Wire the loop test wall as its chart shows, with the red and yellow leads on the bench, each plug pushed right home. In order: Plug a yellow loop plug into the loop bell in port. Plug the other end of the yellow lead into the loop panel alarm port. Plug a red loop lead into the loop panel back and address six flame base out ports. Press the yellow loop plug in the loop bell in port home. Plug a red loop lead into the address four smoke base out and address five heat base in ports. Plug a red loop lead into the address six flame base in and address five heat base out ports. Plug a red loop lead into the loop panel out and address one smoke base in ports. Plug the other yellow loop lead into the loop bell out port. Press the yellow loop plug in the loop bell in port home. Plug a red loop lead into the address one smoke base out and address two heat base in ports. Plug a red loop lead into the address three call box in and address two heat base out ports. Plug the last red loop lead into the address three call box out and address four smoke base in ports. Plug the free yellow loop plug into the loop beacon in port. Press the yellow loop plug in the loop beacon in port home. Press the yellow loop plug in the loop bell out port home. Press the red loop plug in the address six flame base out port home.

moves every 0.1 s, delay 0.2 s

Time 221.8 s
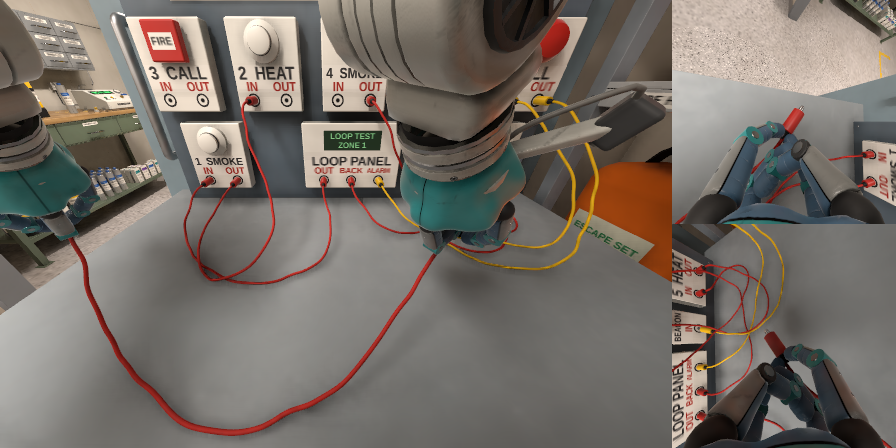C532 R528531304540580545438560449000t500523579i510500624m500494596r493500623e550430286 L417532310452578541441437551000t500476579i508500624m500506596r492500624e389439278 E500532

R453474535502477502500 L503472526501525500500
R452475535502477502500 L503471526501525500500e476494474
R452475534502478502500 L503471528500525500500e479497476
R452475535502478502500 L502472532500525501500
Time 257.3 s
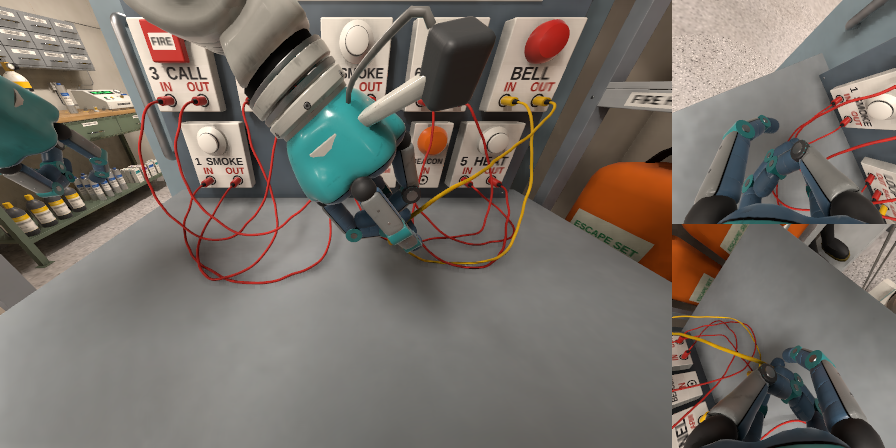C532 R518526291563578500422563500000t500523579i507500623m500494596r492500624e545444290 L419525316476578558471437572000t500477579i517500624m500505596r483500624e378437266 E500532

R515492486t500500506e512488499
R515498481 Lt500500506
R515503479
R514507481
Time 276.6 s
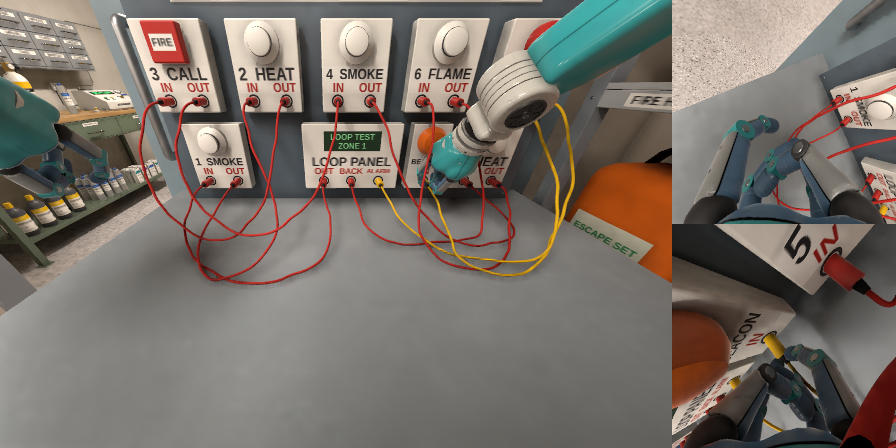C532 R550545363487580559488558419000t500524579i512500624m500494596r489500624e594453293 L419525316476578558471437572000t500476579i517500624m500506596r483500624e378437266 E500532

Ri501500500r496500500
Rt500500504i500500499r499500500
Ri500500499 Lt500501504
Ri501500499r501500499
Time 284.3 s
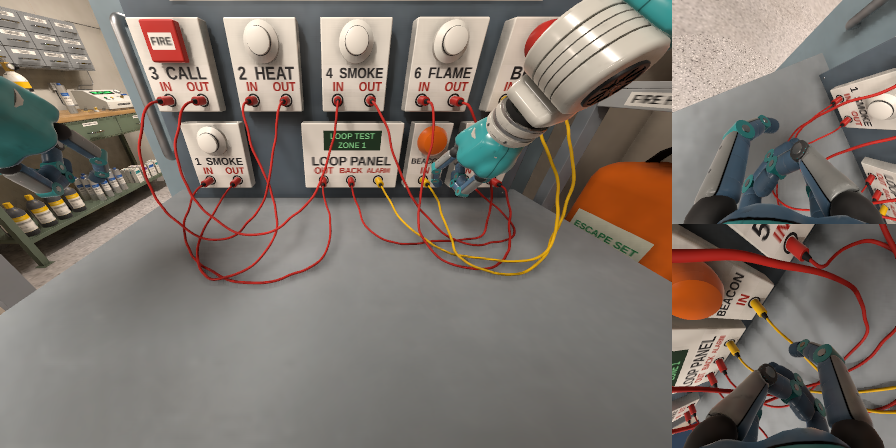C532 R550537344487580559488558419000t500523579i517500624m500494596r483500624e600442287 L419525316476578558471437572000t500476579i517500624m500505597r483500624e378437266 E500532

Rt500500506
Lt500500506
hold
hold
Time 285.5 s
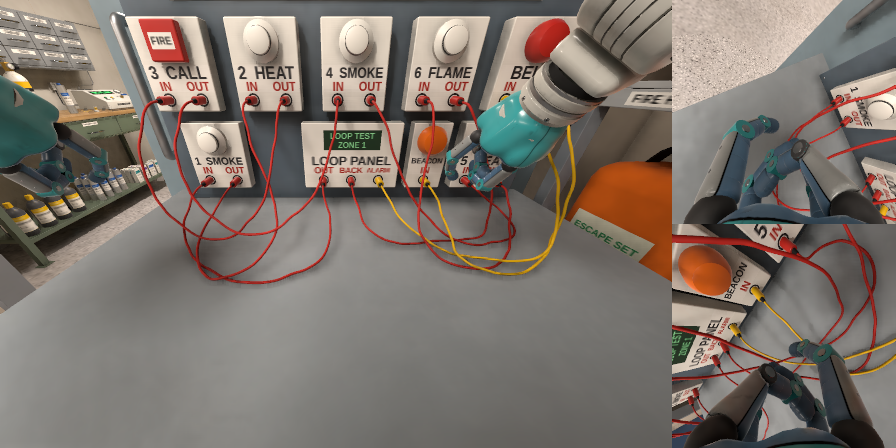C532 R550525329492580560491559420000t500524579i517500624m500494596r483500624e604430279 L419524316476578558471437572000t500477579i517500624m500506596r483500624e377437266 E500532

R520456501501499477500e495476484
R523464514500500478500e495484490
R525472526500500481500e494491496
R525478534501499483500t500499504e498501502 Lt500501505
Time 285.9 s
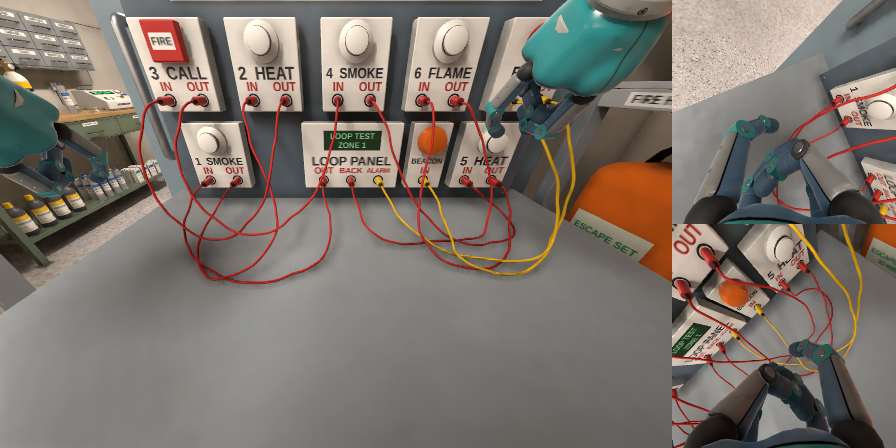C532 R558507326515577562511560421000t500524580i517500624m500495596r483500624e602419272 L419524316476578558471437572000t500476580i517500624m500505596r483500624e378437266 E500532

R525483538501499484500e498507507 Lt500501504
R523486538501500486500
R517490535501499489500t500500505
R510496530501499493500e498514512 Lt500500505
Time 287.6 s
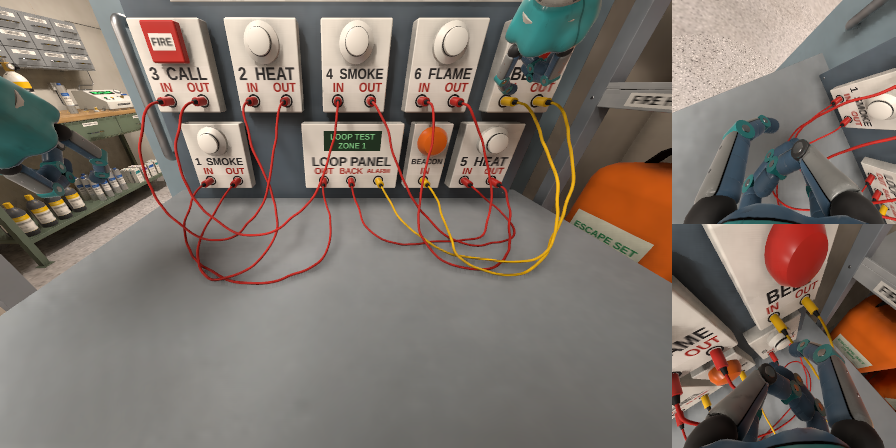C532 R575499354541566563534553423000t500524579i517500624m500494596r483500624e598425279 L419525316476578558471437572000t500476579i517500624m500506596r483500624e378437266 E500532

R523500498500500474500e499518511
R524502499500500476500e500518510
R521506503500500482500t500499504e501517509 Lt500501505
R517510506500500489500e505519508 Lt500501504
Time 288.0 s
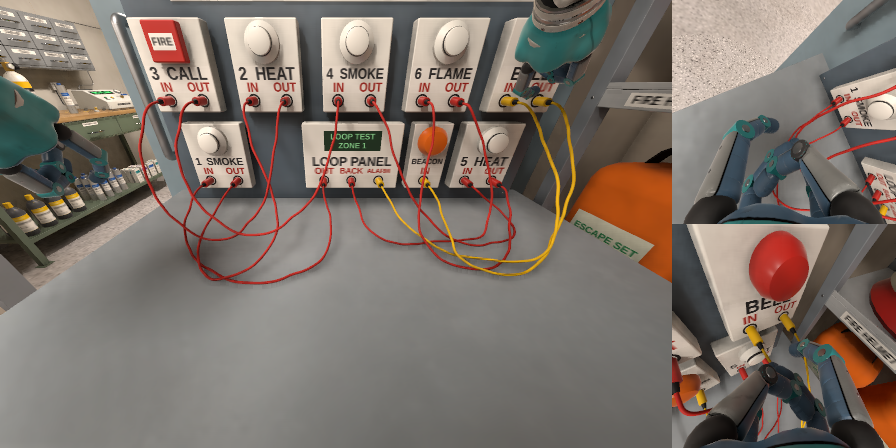C532 R584498353561548563550538423000t500524580i517500624m500495596r483500624e597430283 L419524316476578558471437572000t500476580i517500624m500505597r483500624e378437266 E500532

R512510506e505516506
R508507505t500500505
R504503502501500500500 Lt500500505
Rt500500506
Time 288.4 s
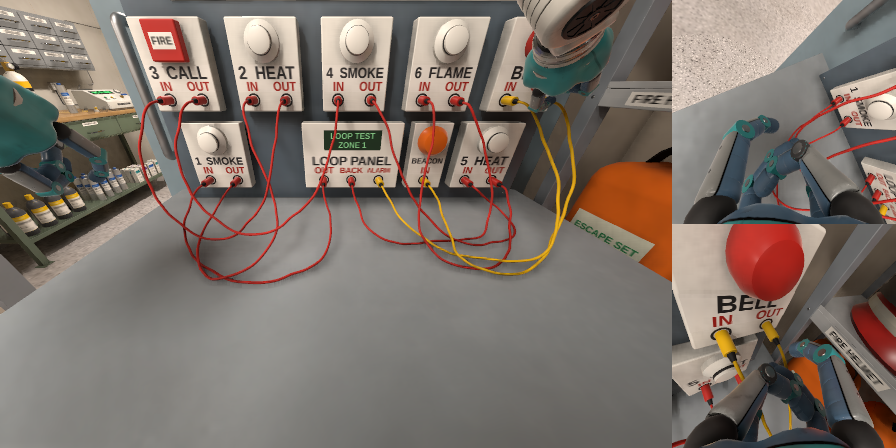C532 R591502356567539563555531422000t500523579i517500624m500494596r483500624e598436285 L419524316476578558471437572000t500477579i517500624m500505596r483500624e377437266 E500532

R500499499 Lt500500506
hold
hold
Rt500500504
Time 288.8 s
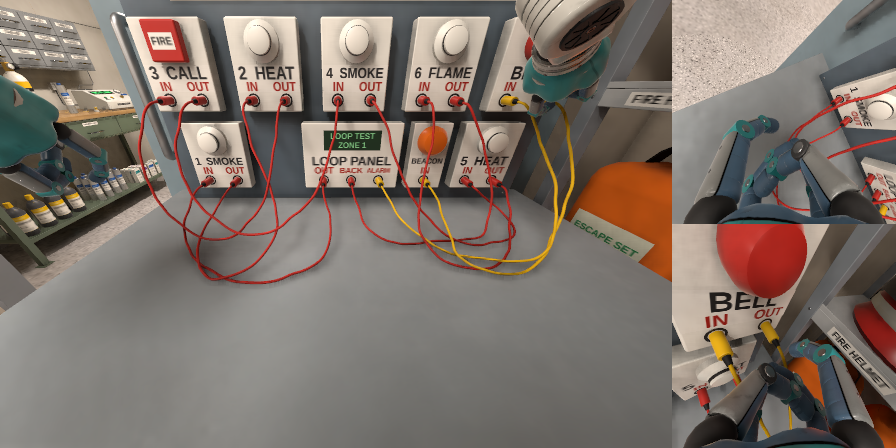C532 R592503356567539563555532423000t500524580i517500624m500495596r483500624e598437285 L419524316476578558471437572000t500476580i517500624m500505596r483500624e378437266 E500532

R500499500 Lt500501505
R502501504 Lt500501504
R504502508
R505503510
R505504510t500500505 Lt500500505
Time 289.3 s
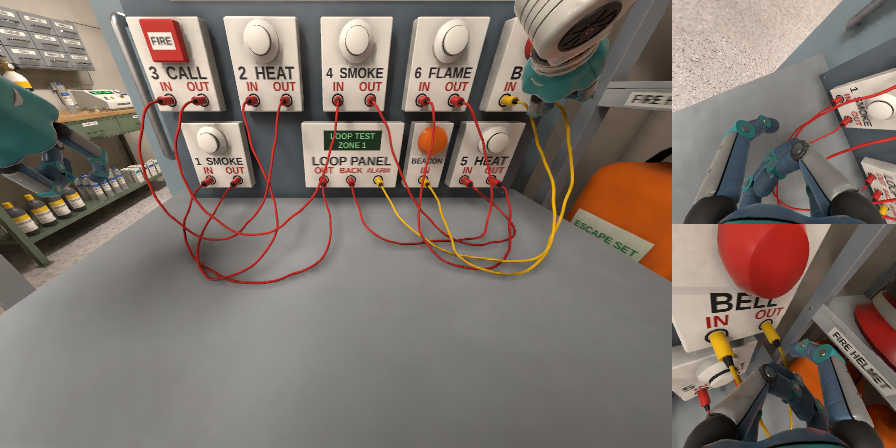C532 R592504358567539563555532423000t500524579i517500624m500495596r483500624e598438286 L419524316476578558471437572000t500477579i517500624m500505597r483500624e378437266 E500532

R505503509
R504502507 Lt500500506
R502500503500500500500
R500499500
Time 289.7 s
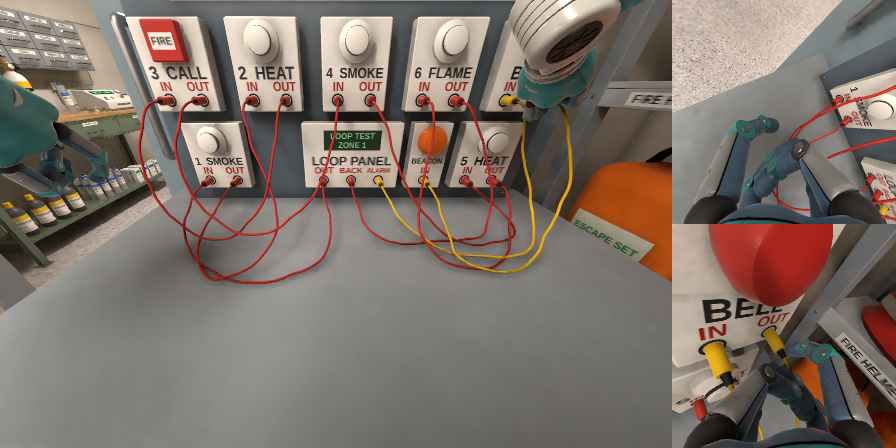C532 R594506362567539563555532423000t500524579i517500624m500494596r483500624e598440287 L419524316476578558471437572000t500476579i517500624m500506596r483500624e378437266 E500532

hold
Rt500499504 Lt500501505
R500499500i494500500r506500500 Lt500501504
hold
Rt500500505i494500500r506500500
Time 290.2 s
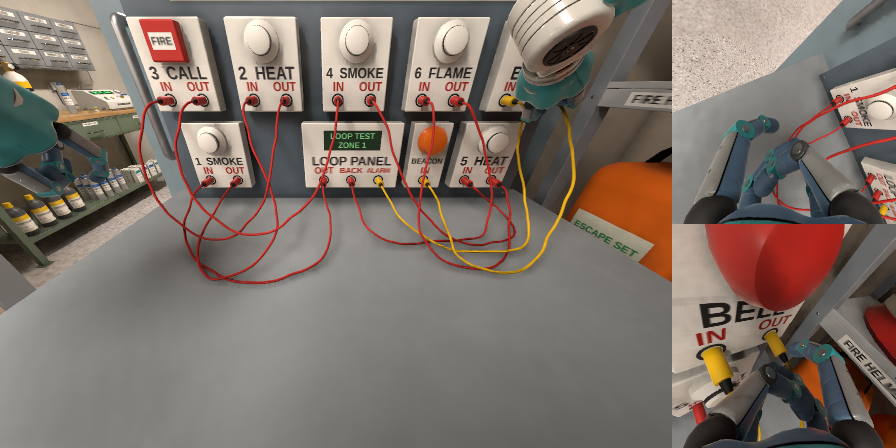C532 R594506363567539563555531423000t500523579i516500624m500495596r483500624e598440287 L419524316476578558471437572000t500476580i517500624m500505597r483500624e378437266 E500532

Ri493500499r507500499 Lt500500505
Ri495500499
Rt500500506i495500499 Lt500500506
Ri493500498r503500499
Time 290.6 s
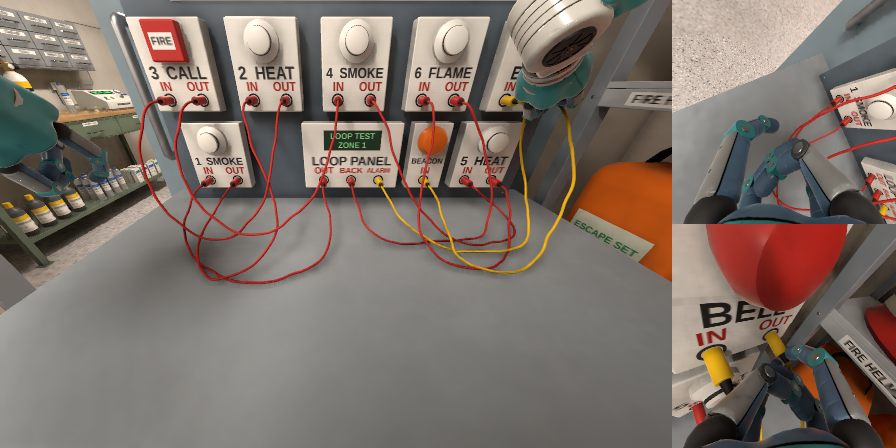C532 R594506363567539563555531423000t500524579i510500624m500494596r490500624e598441287 L419524316476578558471437572000t500476579i517500624m500506596r483500624e378437266 E500532

Ri491500497r505500499
Rt500500505i490500496r507500498
Rt500499504i489500495r509500497 Lt500501505
Ri490500495r511500495 Lt500501504
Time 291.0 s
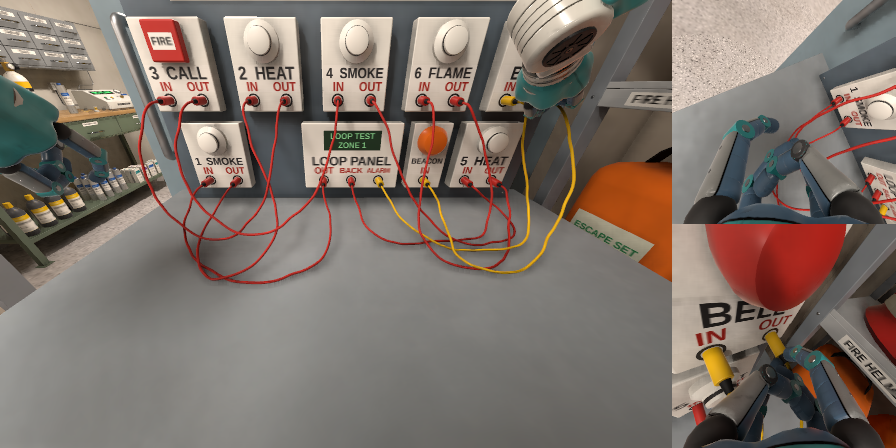C532 R594506363567539563555531423000t500524580i508500624m500495597r491500624e598441287 L419524316476578558471437572000t500476580i517500624m500505597r483500624e378437266 E500532

Ri492500495r512500493
hold
Lt500500505
R501498501
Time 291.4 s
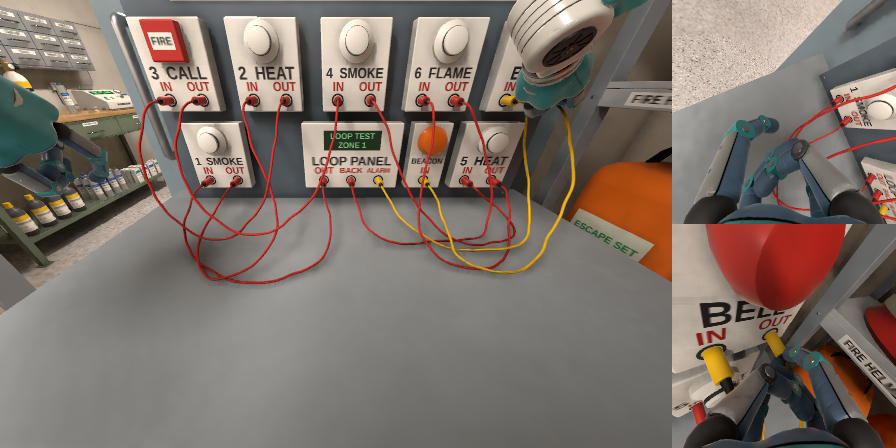C532 R594506363567539563555531423000t500523579i509500625m500494596r493500624e598440287 L419524316476578558471437572000t500477579i517500624m500506596r483500624e378437266 E500532

R502497503 Lt500500506
R502497505
R502497507
R501498508i497500498r501500499
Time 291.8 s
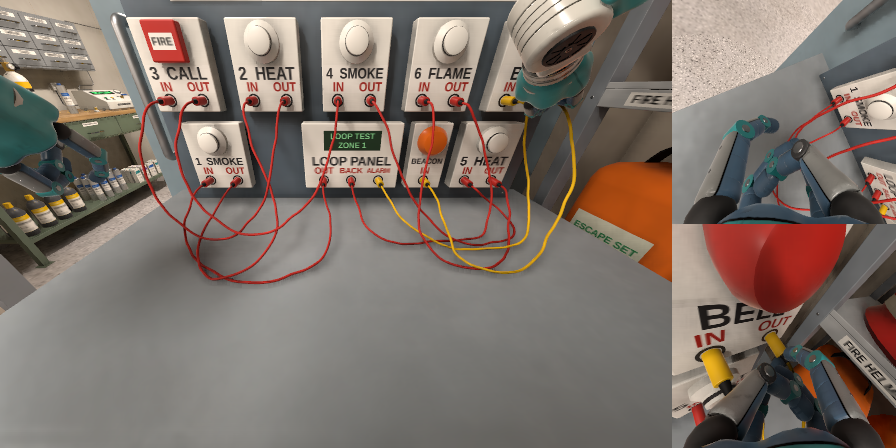C532 R595506363567539563555531422000t500523579i509500624m500494596r492500624e598441288 L419524316476578558471437572000t500476580i517500624m500505596r483500624e378437267 E500532

Rt500500504i495500497r502500498 Lt500501505
Ri494500497r504500498 Lt500501504
R501499505i493500496r506500497
R500498502t500500505i492500496r507500497
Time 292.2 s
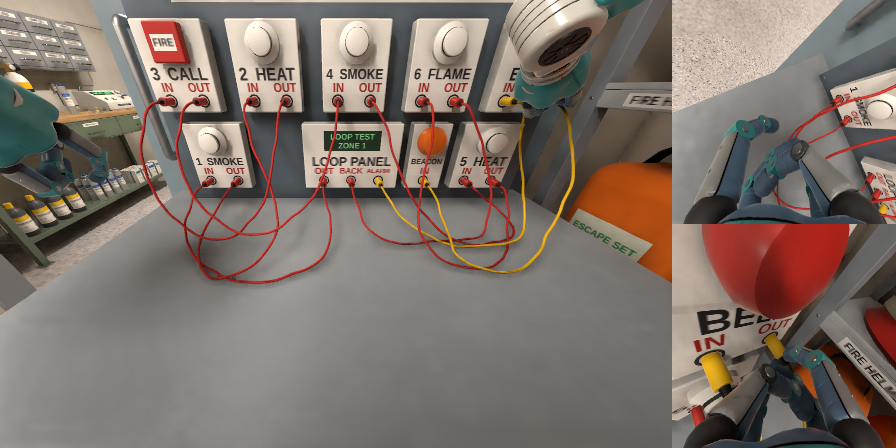C532 R595506364567539563555531422000t500523579i508500623m500494596r491500623e597441288 L419524316476578558471437572000t500476580i517500624m500505597r483500624e378437267 E500532

R500498499i490500496r509500497 Lt500500505
hold
Lt500500506
hold
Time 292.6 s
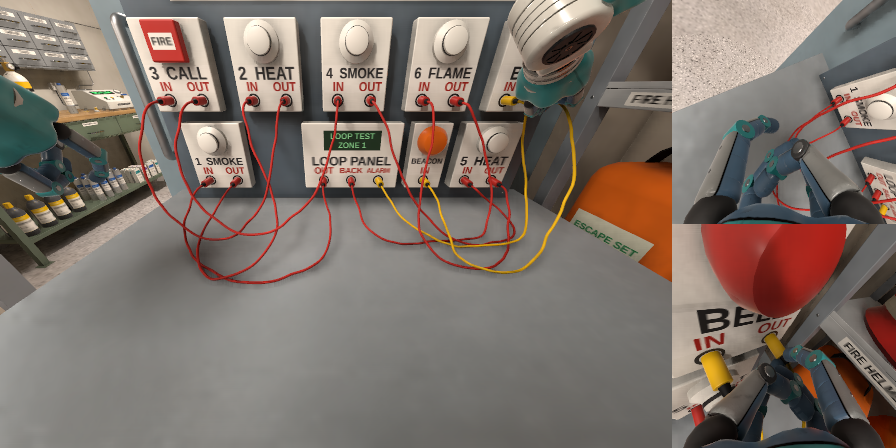C532 R595506363567539563555531423000t500523579i508500624m500494596r492500624e598440287 L419524316476578558471437572000t500476579i517500624m500506596r483500624e378437266 E500532

Rt500500506i499500499r502500499
Rt500500504i498500498r504500497
Lt500501505
Ri496500497r505500496 Lt500501504
Ri500500498r501500498
Rt500500505i506500500r494500500
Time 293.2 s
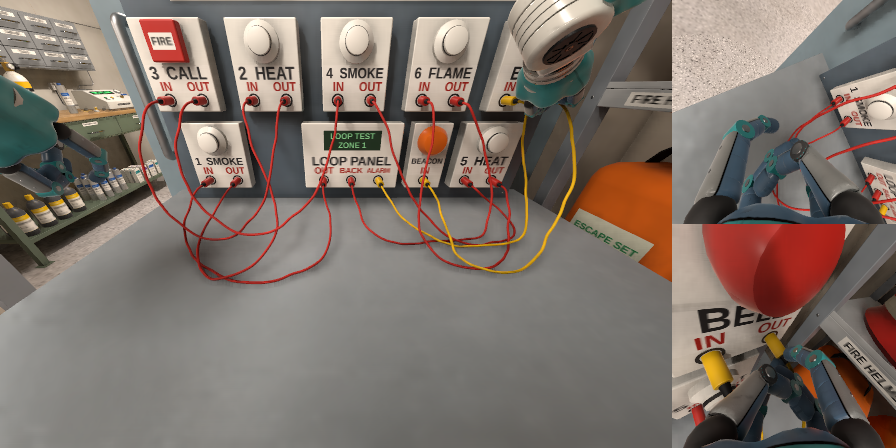C532 R595506363567539563555531423000t500523579i509500623m500494596r491500623e598440287 L419524316476578558471437572000t500477579i517500624m500505597r483500624e378437266 E500532

Rr494500500 Lt500500505
Ri507500500r494500500
Ri505500501r494500501 Lt500500506
Rt500500506r497500501
hold
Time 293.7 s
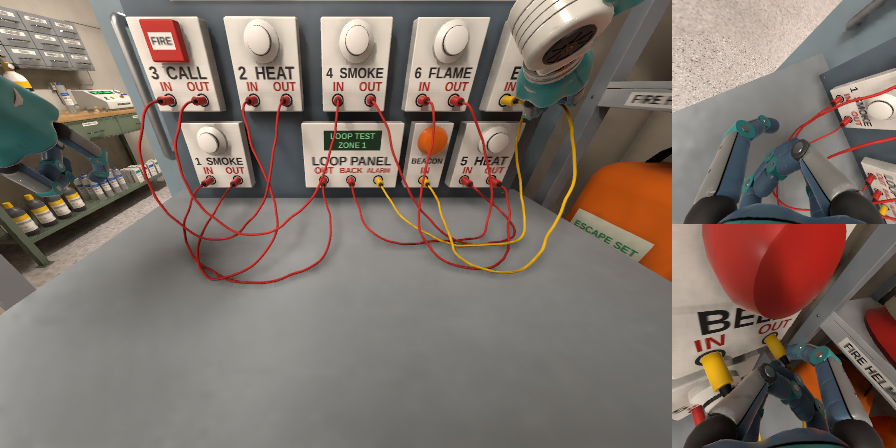C532 R595506364567539563555531423000t500524579i514500623m500494596r486500623e598440287 L419524316476578558471437572000t500476579i517500624m500506596r483500624e378437266 E500532

Rt500500504
Rt500499504i500500499 Lt500501505
Lt500501504
Rr500500499
Rt500500505
R500499499 Lt500500505
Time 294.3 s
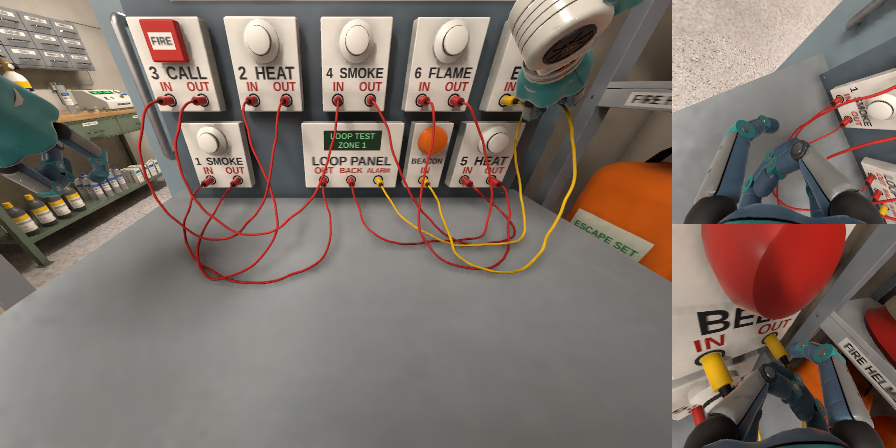C532 R595506364567539563555531423000t500523579i516500623m500494596r484500623e598440287 L419524316476578558471437572000t500477579i517500624m500506596r483500624e378437266 E500532

hold
R498498496t500500506 Lt500500506
R495496492
R490489485500500502500
R485483479500500506500t500500504
R480477478500500512500t500499504 Lt500501505
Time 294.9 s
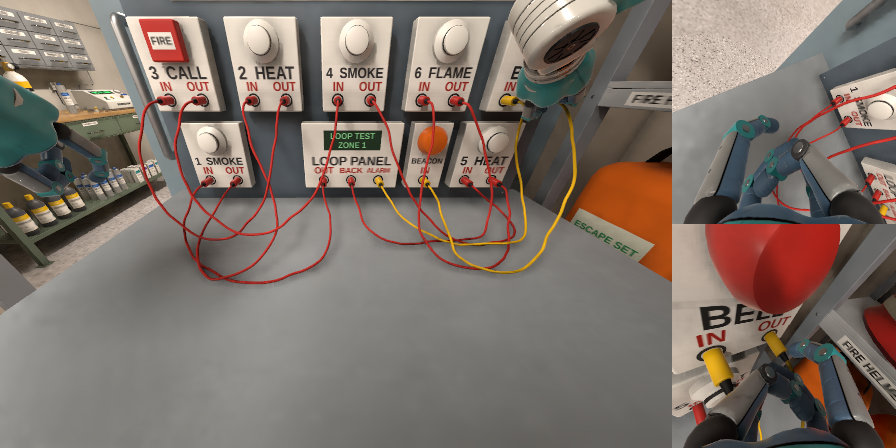C532 R593505361567539563555531423000t500524580i517500623m500495596r484500623e598438286 L419524316476578558471437572000t500476580i517500624m500505596r483500624e378437266 E500532

R476474480500500517500 Lt500501504
R470479486500500520500
R462487493500500522500t500500505
R455493498500500522500 Lt500500505
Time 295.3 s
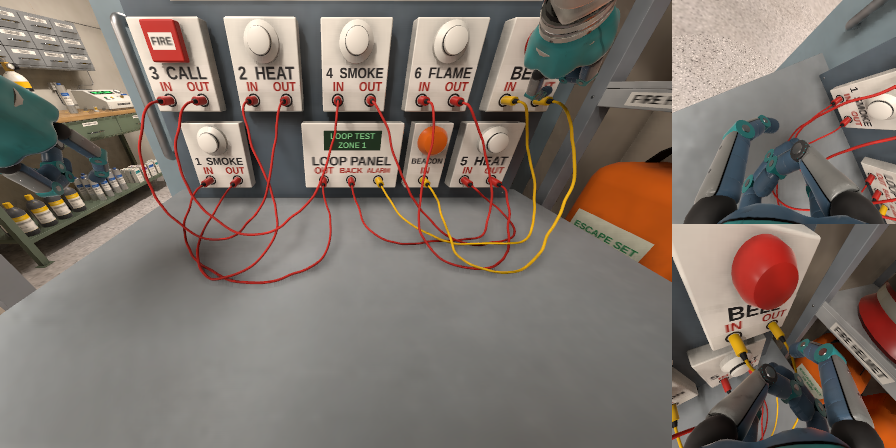C532 R584496353558551564548542423000t500523579i517500623m500494596r483500623e603431280 L419524316476578558471437572000t500477579i517500624m500505597r483500624e378437266 E500532

R452496500500500522500t500500506e488498505
R454499502500500521500 Lt500500506
R459500503500500519500
R472507505500500513500
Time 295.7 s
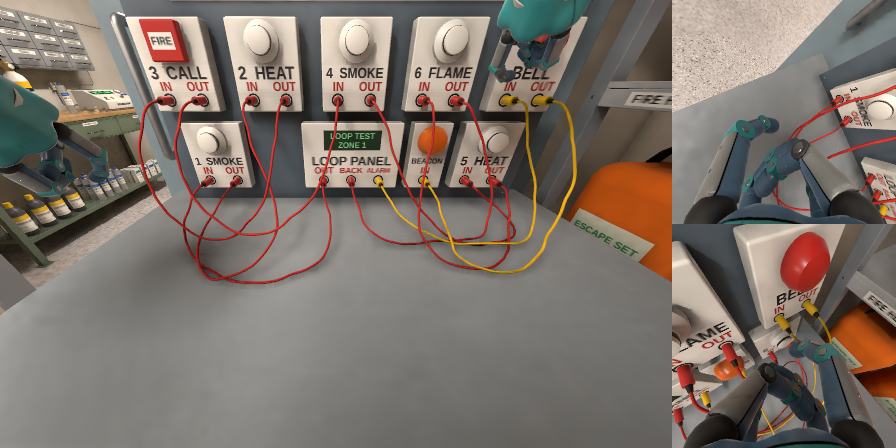C532 R564494352538567563532555423000t500524579i517500623m500494596r483500623e599430282 L419524316476578558471437572000t500476579i517500624m500505596r483500624e378437266 E500532

R487513508500500507500t500500504
R497515508500500503500t500499504 Lt500501505
R501511506 Lt500501504
R502506502
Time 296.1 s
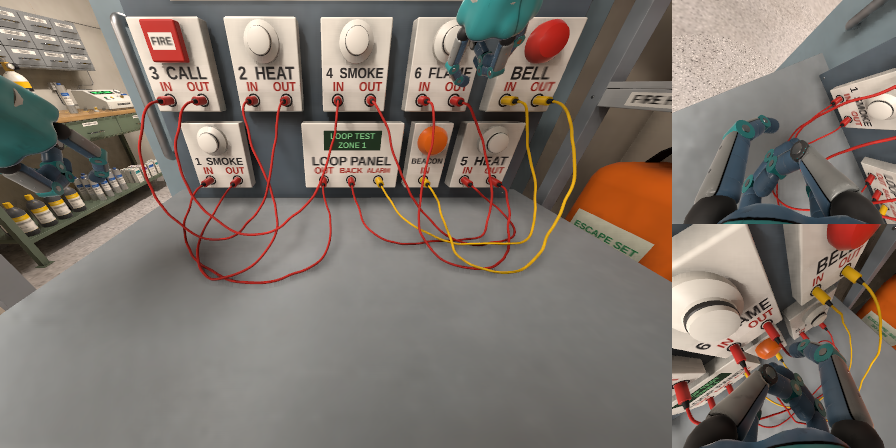C532 R554498355527573563522559422000t500524580i517500623m500495597r483500623e597434285 L419524316476578558471437572000t500476580i517500624m500505597r483500624e378437266 E500532

R501501500t500500505
Lt500500505
Rt500500506
Lt500500506
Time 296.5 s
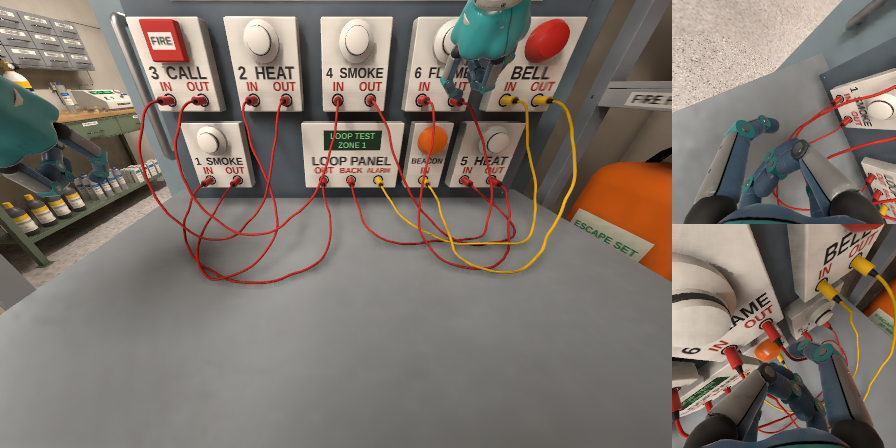C532 R554501356527573563522559422000t500524580i517500623m500494596r483500623e597436286 L419524316476578558471437572000t500476580i517500624m500505596r483500624e378437266 E500532

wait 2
Rt500500504
Lt500501505
R501500502 Lt500501504
R501503505
R502505507
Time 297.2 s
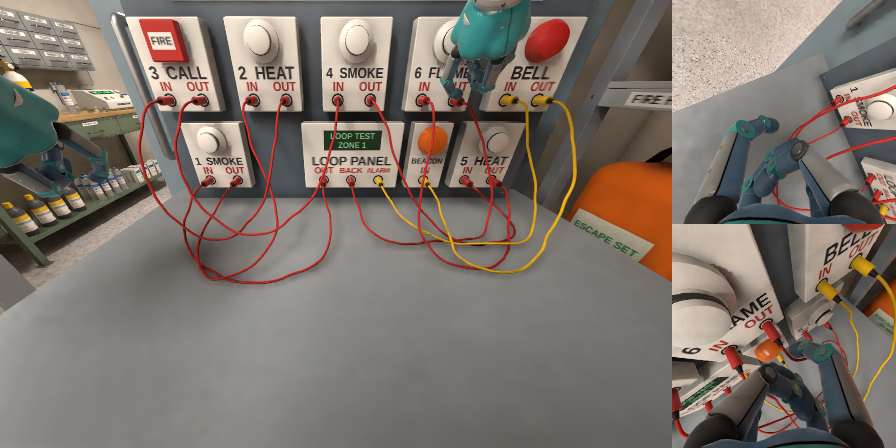C532 R555501357527573563522559422000t500524580i517500623m500495596r483500623e597436286 L419524316476578558471437572000t500476580i517500624m500505597r483500624e378437266 E500532

R502506509t500500505 Lt500500505
R502506509
R502505508 Lt500500506
R501503505
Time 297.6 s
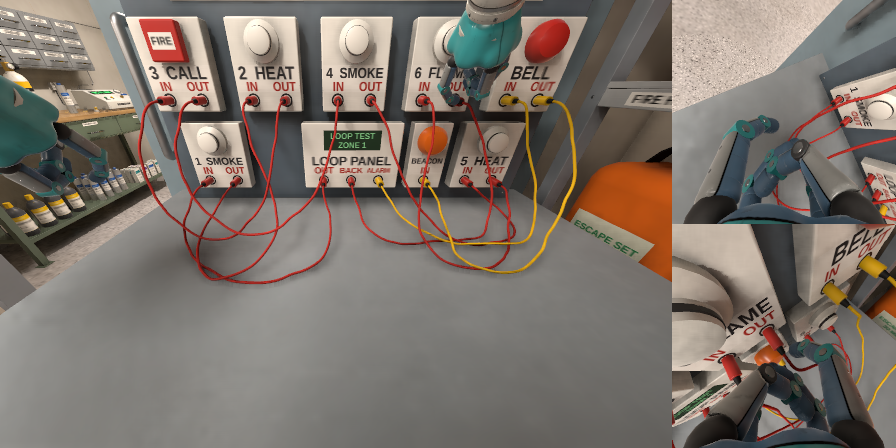C532 R555504361527573563522559422000t500524579i517500623m500495596r483500623e595439287 L419524316476578558471437572000t500476579i517500624m500505596r483500624e378437266 E500532

hold
hold
Rt500499504 Lt500501505
Ri497500501r503500501 Lt500501504
Ri494500500r506500500
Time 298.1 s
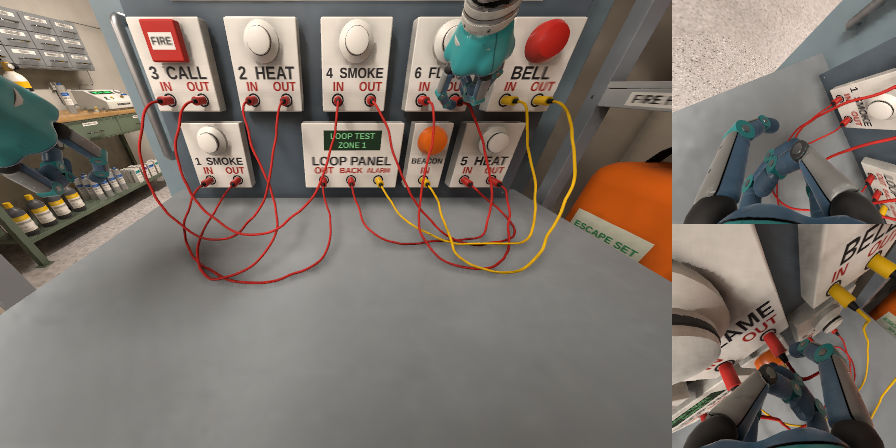C532 R556505362527573563522559422000t500524580i517500623m500495596r483500623e595440288 L419524316476578558471437572000t500476580i517500624m500505597r483500624e378437266 E500532

Rt500500505i494500500r506500500
Ri494500500r506500500 Lt500500505
Rt500500506i494500500r506500500
Lt500500506
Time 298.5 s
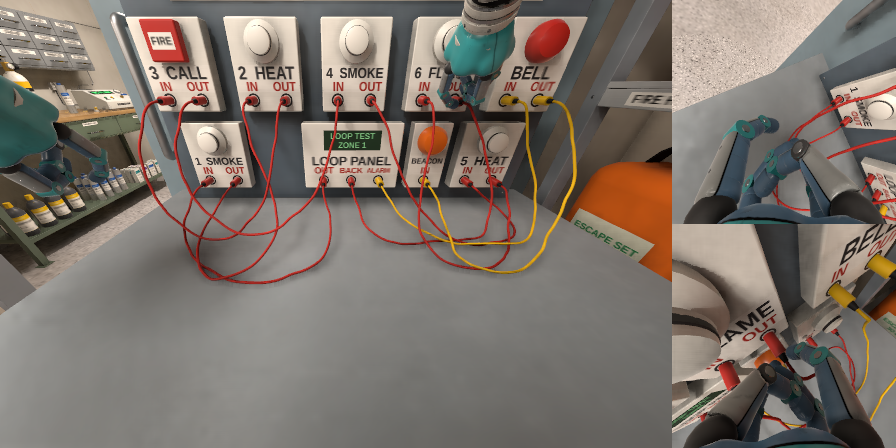C532 R556505362527573563522559422000t500524579i511500623m500494596r489500623e595440288 L419524316476578558471437572000t500477579i517500624m500506596r483500624e378437266 E500532

hold
Ri496500499r504500499
Rt500500504i494500497r505500497
Ri493500497r507500497 Lt500501505
Ri491500495r508500496 Lt500501504
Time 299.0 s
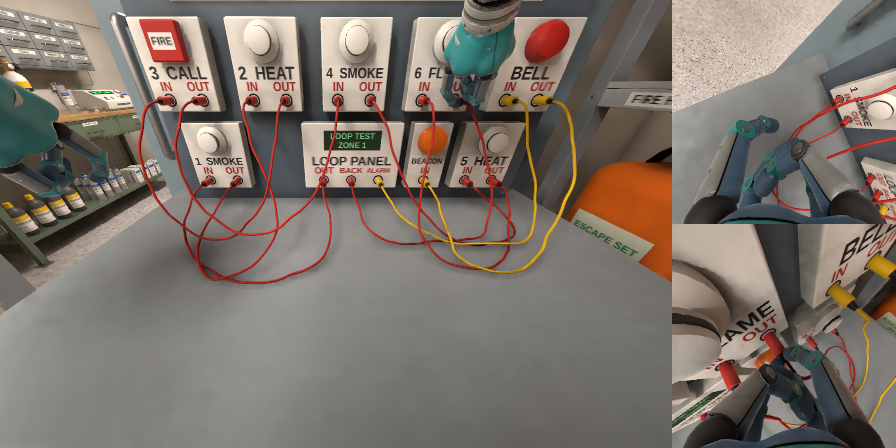C532 R556505362527573563522559422000t500524579i508500624m500495596r492500624e595440288 L419524316476578558471437572000t500477579i517500624m500505597r483500624e378437266 E500532

Rr509500495
Ri491500494r510500494
Lt500500505
R500498501
R501497504 Lt500500506
R501496506t500500506i498500500r501500500
R501497508i496500500r502500500
R501498508t500500504i495500499
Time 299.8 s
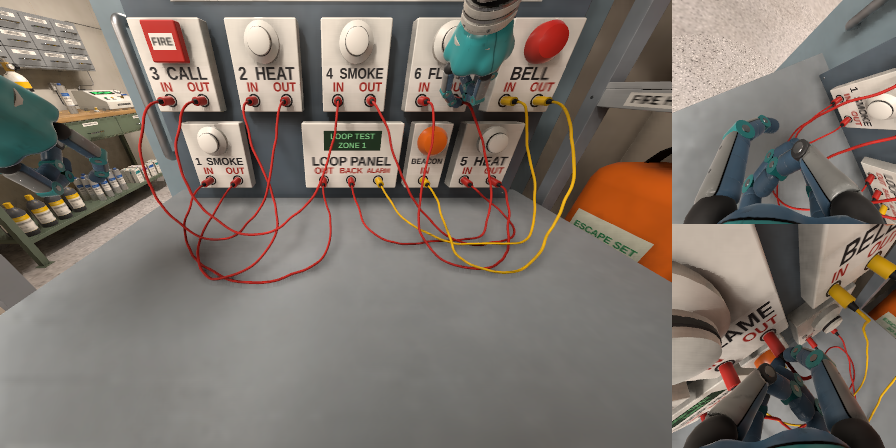C532 R556504363527573563522559422000t500524580i508500624m500495596r492500624e595440289 L419524316476578558471437572000t500476580i517500624m500505596r483500624e378437267 E500532

Rt500499504i493500498r505500498 Lt500501505
R501500503i492500497r506500497 Lt500501504
R501500500i492500496r508500496
R501500499
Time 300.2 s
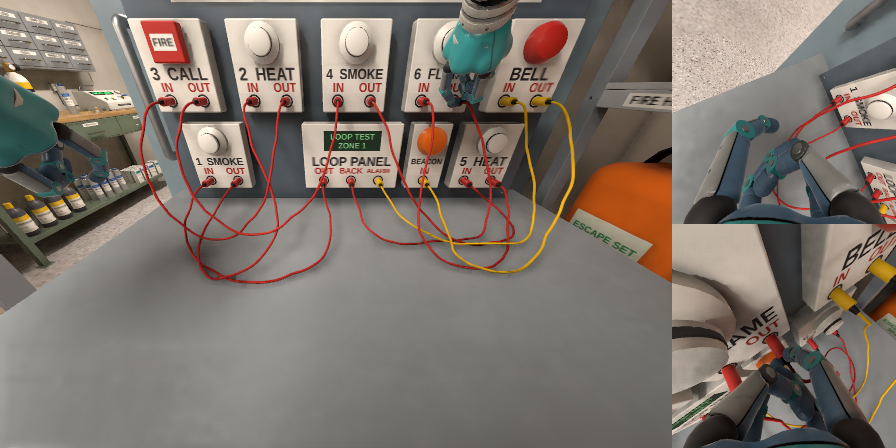C532 R556504364527573563522559422000t500523579i508500624m500495596r491500624e595440289 L419524316476578558471437572000t500476580i517500624m500505597r483500624e378437267 E500532

Lt500500505
hold
Lt500500506
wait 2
Ri503500500r497500500
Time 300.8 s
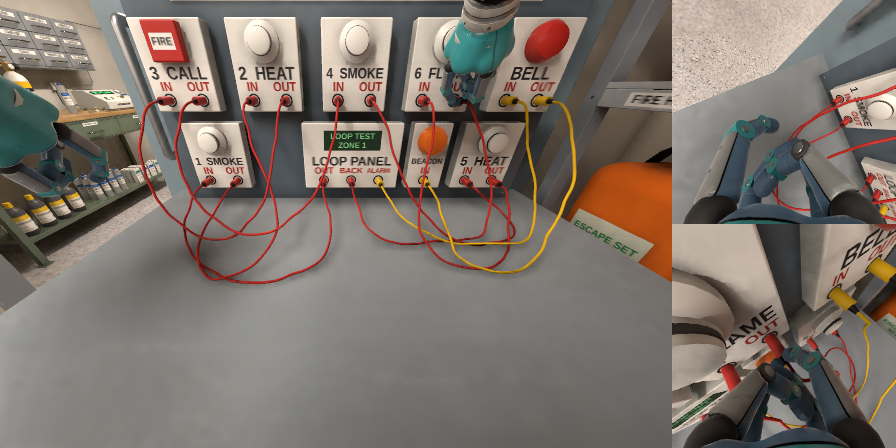C532 R556504363527573563522559422000t500523579i507500624m500494596r491500624e595440288 L419524316476578558471437572000t500476580i517500624m500505596r483500624e378437266 E500532

Rt500500504i506500500r494500500 Lt500501505
Ri506500500r494500500 Lt500501504
Ri506500500r494500500
Rt500500505i505500501r493500501
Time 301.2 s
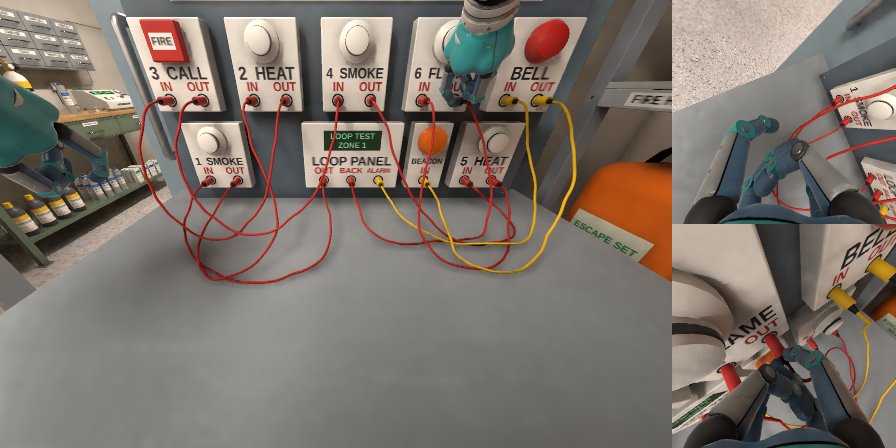C532 R556505363527573563522559422000t500523579i510500624m500494596r489500624e595440288 L419524316476578558471437572000t500476580i517500624m500505597r483500624e378437266 E500532

Ri503500500r497500500 Lt500500505
hold
Ri501500499r501500499 Lt500500506
hold
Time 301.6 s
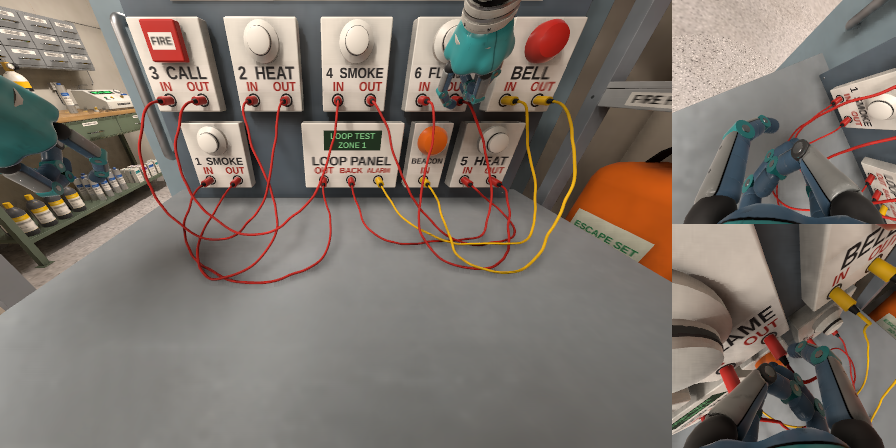C532 R556505363527573563522559422000t500523579i515500624m500494596r483500624e595440288 L419524316476578558471437572000t500476580i517500624m500505596r483500624e378437266 E500532

Rt500500506
Rt500500505i501500500
Rt500500504 Lt500501505
R500498498 Lt500501504
R499495494
R498492489
R496489480501502501500t500500505 Lt500500505
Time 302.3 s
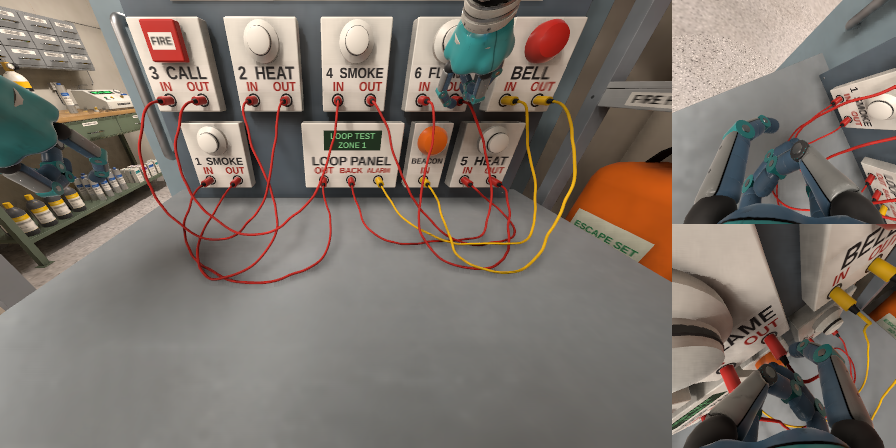C532 R556504363527573563522559422000t500524579i516500623m500494596r484500623e595439288 L419524316476578558471437572000t500476579i517500624m500505597r483500624e378437266 E500532

R496489470501504502500t500500506e505486492
R498493458502509503500e505486491 Lt500500506
R502499448502513504500e506489492
R503503443502516504500e504492494
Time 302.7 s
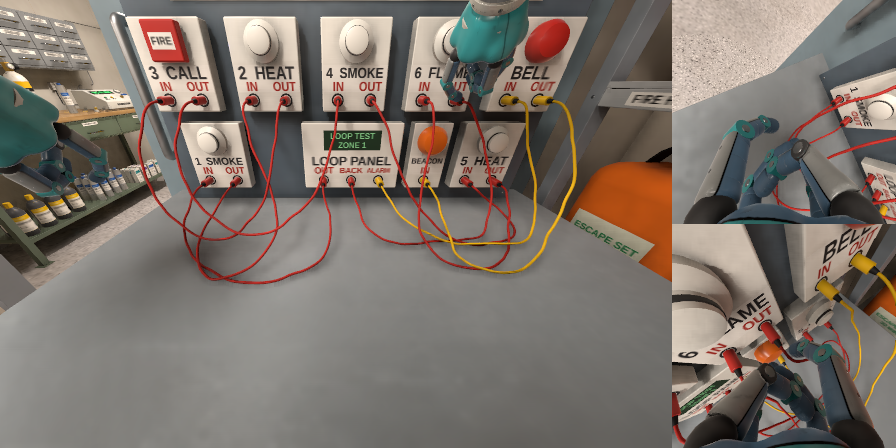C532 R554501353528573563518560422000t500524579i516500623m500494596r484500623e598434284 L419525316476578558471437572000t500476579i517500624m500505596r483500624e378437266 E500532

R503503444503516504500t500499504e501493496
R502503455502513503500 Lt500501505
R502502469501510503500 Lt500501504
R501501484
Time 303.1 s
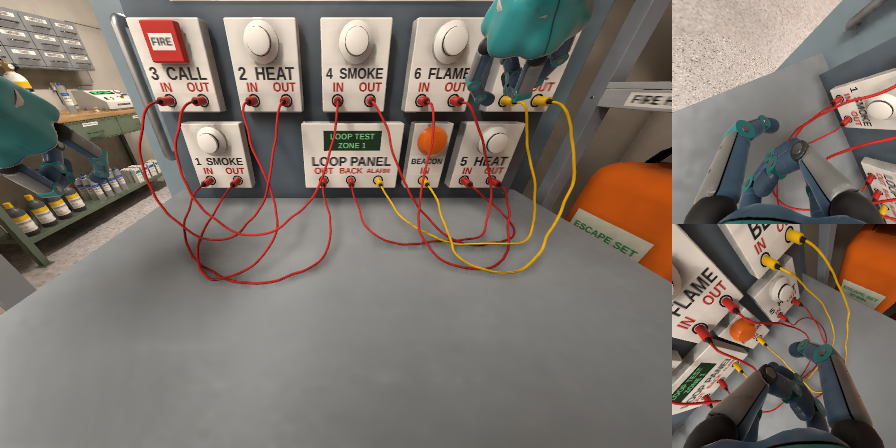C532 R556502330537572559497564423000t500524579i516500623m500495597r484500623e599431282 L419525316476578558471437572000t500476580i517500624m500505597r483500624e378437266 E500532

R500500495500502500500t500500505
R500499499 Lt500500505
Rt500500506
R501499498t500490523m500501508 Lt500510523m500499508
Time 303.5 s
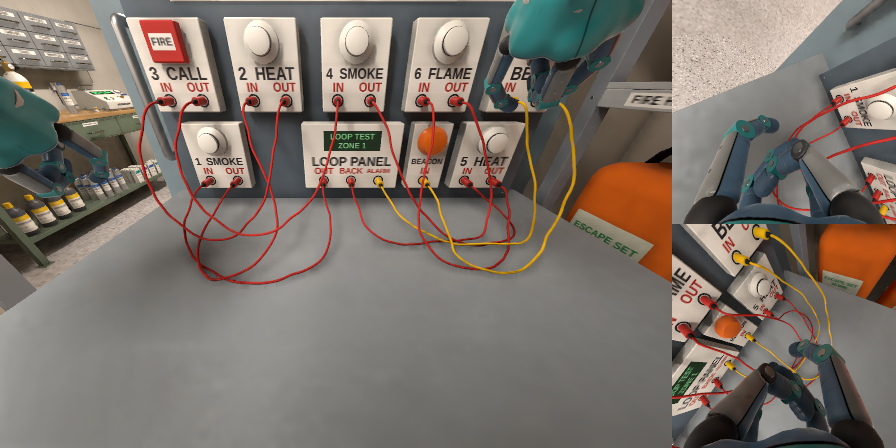C532 R556503324539572557491564424000t500523579i516500623m500494596r484500623e599431282 L419525316476578558471437572000t500477579i517500624m500505596r483500624e378437266 E500532

R502502495501503501500t500464540i509500500m500531527r491500500 L502500497500497500500t500536540i509500500m500469527r491500500
R505507491502507502500t500447542i517500500m500539526r483500500 L503502494500494500500t500553542i517500500m500465525r483500500
R510514485502512503500t500446535i522500500m500538515r478500500 L505504490500489500500t500557534i522500499m500468513r478500499
R514519479503516505500t500464511m500524504 L506506487500484500500t500538511i517500500m500476504
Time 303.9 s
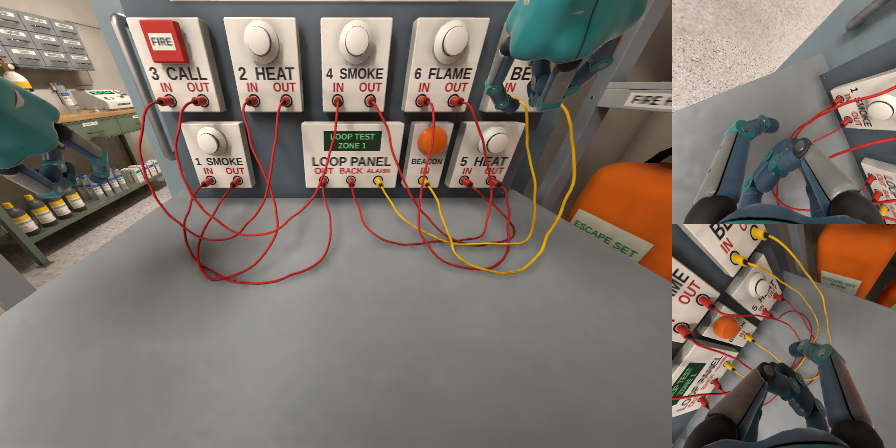C532 R557504323541572556488565425000t500511602i520500623m500509615r480500623e599432283 L419525316475578557469437571000t500489602i520500624m500491615r480500624e379438268 E500532

R518524474504521506500t500481503 L508508483500480500500
R520527470504524507500t500491500 L509510481500477500500r496500500
R521528469505525507500 L510511480500475500500t500502500
R521528469505525507500 L510511480500475500500t500501500
